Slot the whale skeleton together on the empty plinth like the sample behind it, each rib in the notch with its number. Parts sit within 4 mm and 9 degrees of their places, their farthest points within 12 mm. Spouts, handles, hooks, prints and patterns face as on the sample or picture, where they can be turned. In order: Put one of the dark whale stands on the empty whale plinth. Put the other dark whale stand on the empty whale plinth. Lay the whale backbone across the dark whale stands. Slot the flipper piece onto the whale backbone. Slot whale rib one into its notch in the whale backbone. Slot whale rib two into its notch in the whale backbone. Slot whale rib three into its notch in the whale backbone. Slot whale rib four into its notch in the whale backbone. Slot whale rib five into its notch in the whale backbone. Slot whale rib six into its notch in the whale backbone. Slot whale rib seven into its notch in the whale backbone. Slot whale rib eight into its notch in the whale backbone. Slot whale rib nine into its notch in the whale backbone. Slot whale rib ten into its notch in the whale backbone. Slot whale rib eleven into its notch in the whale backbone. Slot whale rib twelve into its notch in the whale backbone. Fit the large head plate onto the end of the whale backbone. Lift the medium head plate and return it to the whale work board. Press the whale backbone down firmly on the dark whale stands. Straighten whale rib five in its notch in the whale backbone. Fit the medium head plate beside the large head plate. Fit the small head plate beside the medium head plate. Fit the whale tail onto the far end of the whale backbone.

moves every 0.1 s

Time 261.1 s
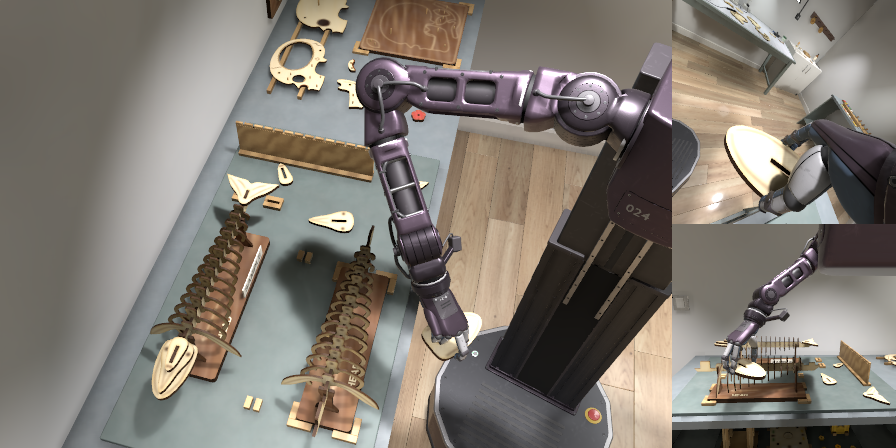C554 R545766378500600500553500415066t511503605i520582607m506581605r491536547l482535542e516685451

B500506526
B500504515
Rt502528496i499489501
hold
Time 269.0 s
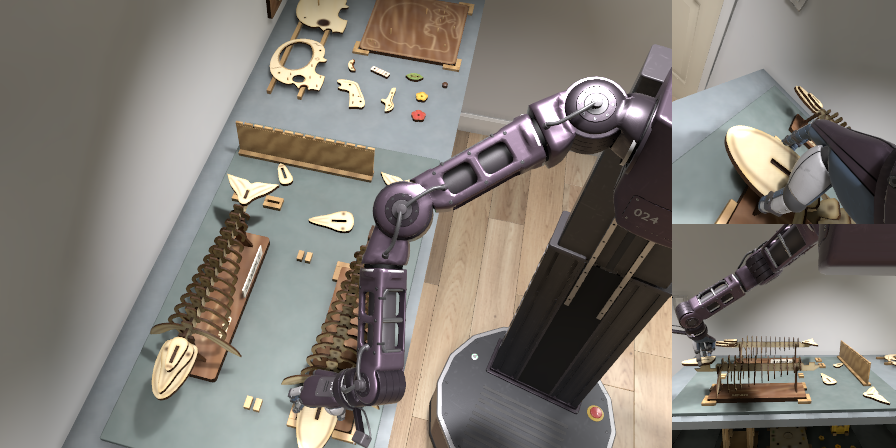C554 R488781350501600503404501528066t511503605i520582607m505581605r491536547l482535542e521701400

R502501502496500502500
R502502504491501504500
R502503503
R502505502497500501500
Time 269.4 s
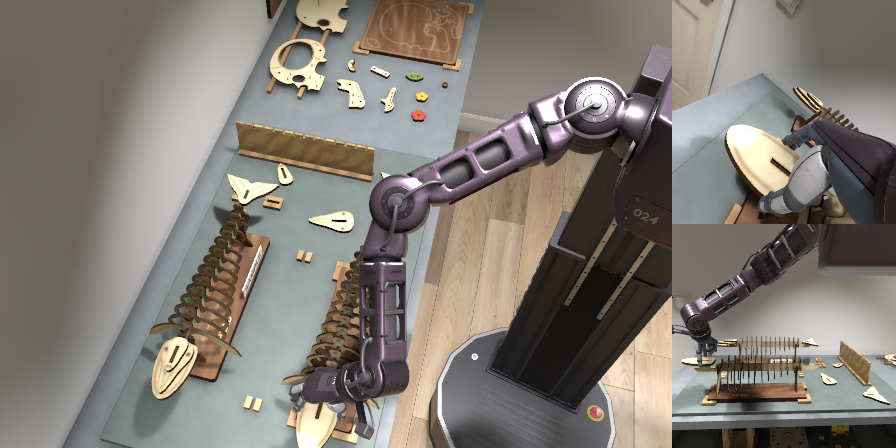C554 R488781351498600495404499528066t511503605i520582607m505581605r491536547l482535542e520701403

R501506501
R501506501
hold
Rt502528497
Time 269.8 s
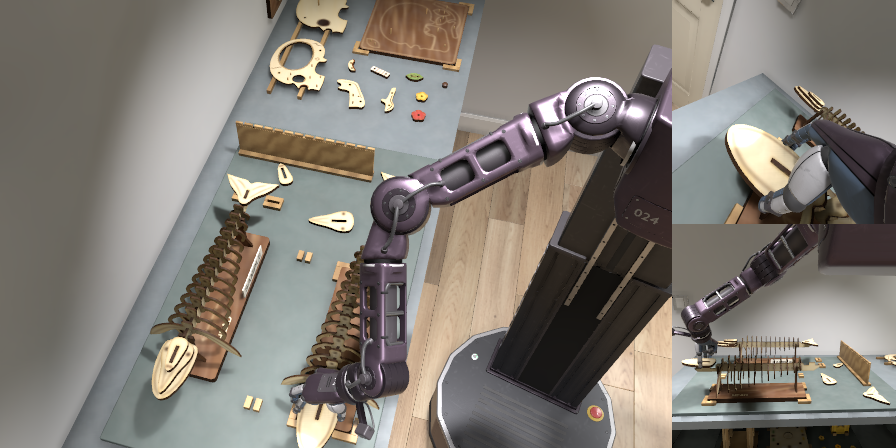C554 R488783351498600494404499528066t512503605i520582607m505581605r491536547l482535542e521702403

hold
hold
R501504500502500499500
R502506499504500499500
R501507499504500499500
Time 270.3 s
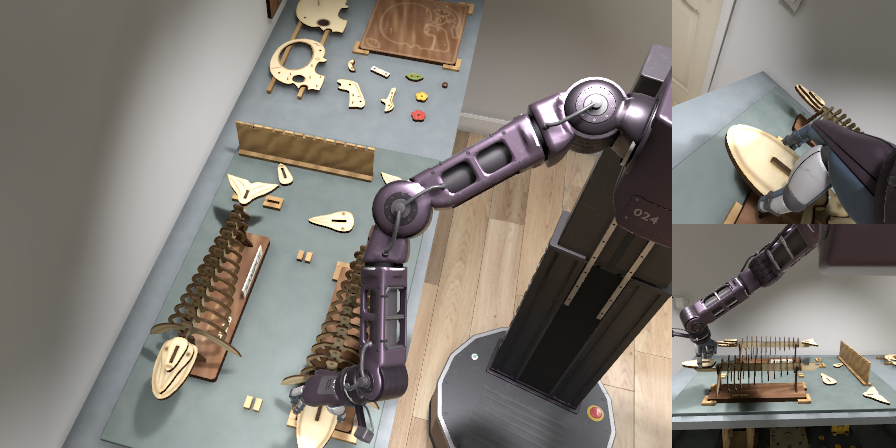C554 R488784350499600498404499528066t512503605i520582607m505581605r491536547l482535542e521703402

R501506500
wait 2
R501502501
hold
R501502501499500500500
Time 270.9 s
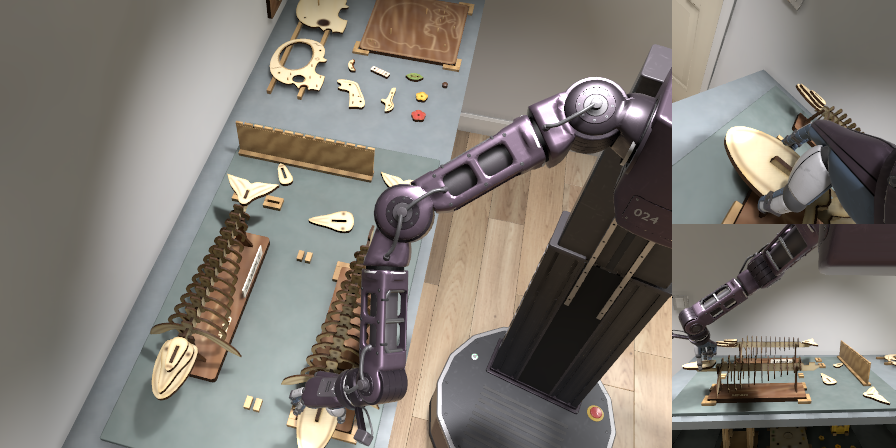C554 R488785350499600499404499528066t512503605i520582607m505581605r491536547l482535542e522703400

R502502501496500502500
R502502501493500503500
R502504501494500502500
R501506501497500501500
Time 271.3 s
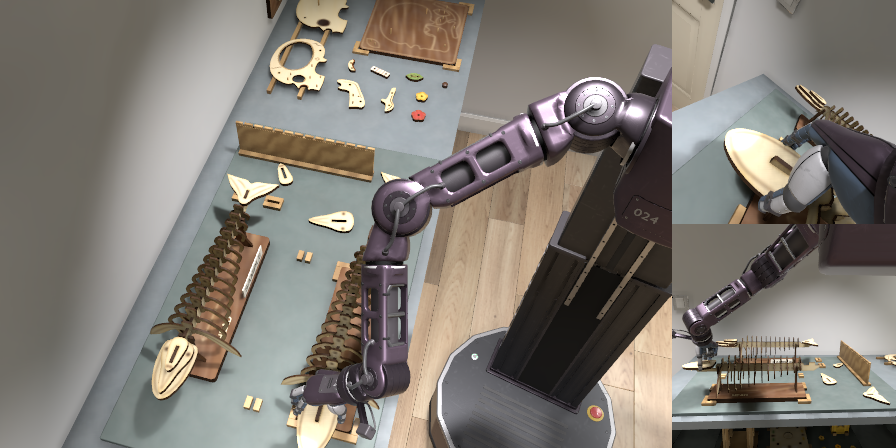C554 R488785351496600492404499528066t512503605i520582607m505581605r491536547l482535542e521703403

R501507500
R501508500
R501508500
hold
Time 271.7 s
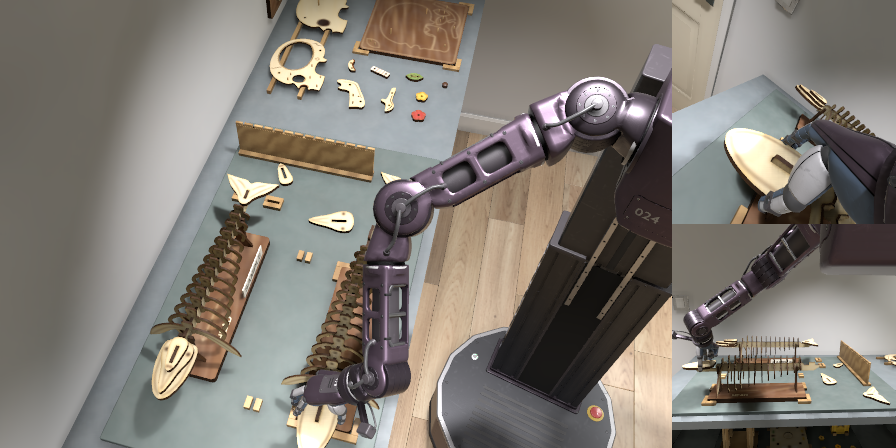C554 R488786351495599491404498528066t512503605i520582607m505581605r491536547l482535542e522704403

hold
R501504500t501515500i499494501m500491500
R501502500t499500500i500499500m500499500
R501501500t500498500i500502500m500502500
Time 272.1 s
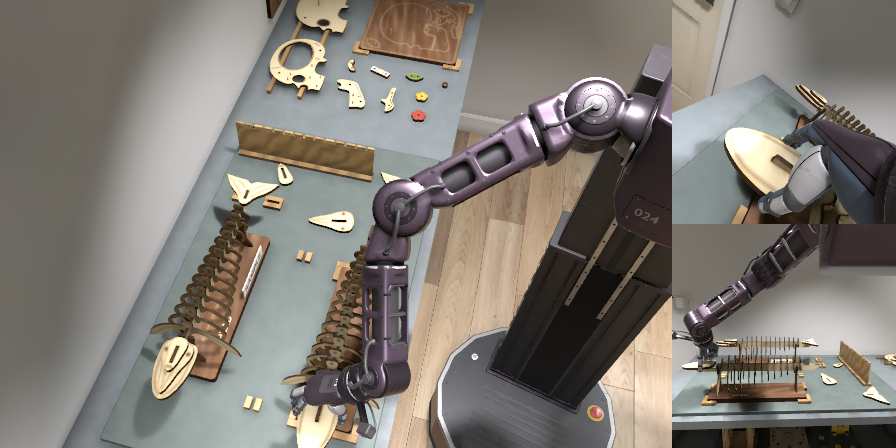C554 R488786351496599491404498528069t512501605i520582606m505582605r491536547l482535542e522704403

R501498500t500496500m500504500
R502488500t500497500m500504500
R502480500
R502484500t500496500m500500501r500500501l500500501
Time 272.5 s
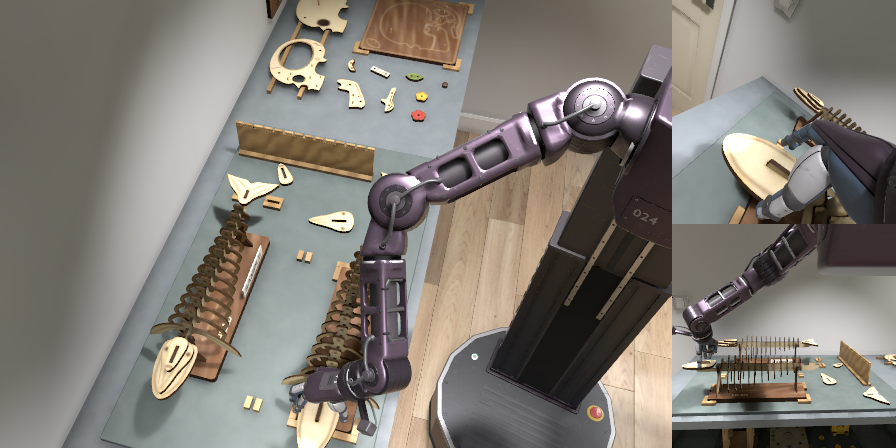C554 R488781350496599491404498528074t512498604i520582606m505586605r491536547l482535542e520702405

Rt500495500i500504499m500499500r500500503l500499503
R501499500i500503499r501497504
Rt501499500i500502499r500498505l500499503
Rr500499502
